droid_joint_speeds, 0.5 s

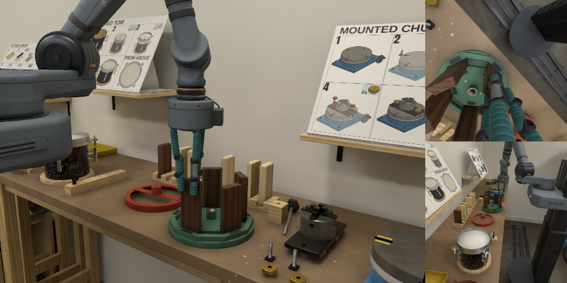R joints -8 66 30 136 -4 17 29, 357 -199 133, 0 0 -100, -100 1 0, 27. Torso joints 876. Base. Camera -251 -704 414, 79 58 -22, 59 -81 1

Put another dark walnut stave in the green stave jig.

[0.00, 0.02, 0.08, 0.01, 0.10, -0.10, -0.06, 0.68, 0.000, 0.000, 0.000, 0.000]
